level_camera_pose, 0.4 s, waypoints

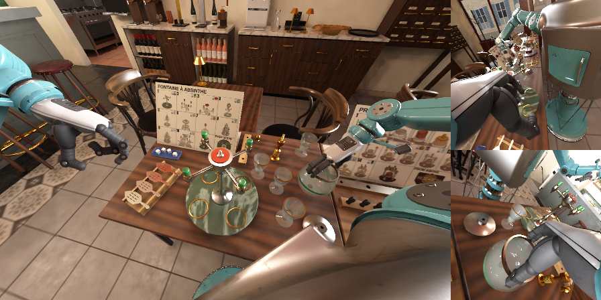R 347 437 300, 1 100 0, -96 1 -29, 89, tips 15 -6 125, 21 96 126, 4 98 125. L -249 247 178, 9 88 -47, -98 -1 -21, 34, tips 15 -13 111, 16 -81 111, 6 -43 74. Base. Camera 574, 0 74 67, 100 0 0
R587609325501600500404501471089t500500500i500500500m500500500 L438562294509588453402499479034t500500500i500500500m500500500 B500500500

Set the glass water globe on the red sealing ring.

R566574323507599491412502453074t501522503i500485501m500491500
